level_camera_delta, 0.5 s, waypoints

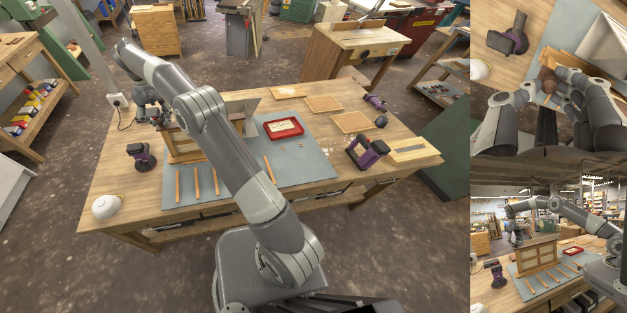R -349 546 616, 0 100 0, 82 0 57, 27, tips 0 -25 176, 30 19 177, 0 25 178, -30 16 177. Base. Head -11 53. Camera 846, 0 80 60, 100 0 0

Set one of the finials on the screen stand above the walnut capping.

R499501502500616500485t500509497i500499499m500490497r500499499 B500500500
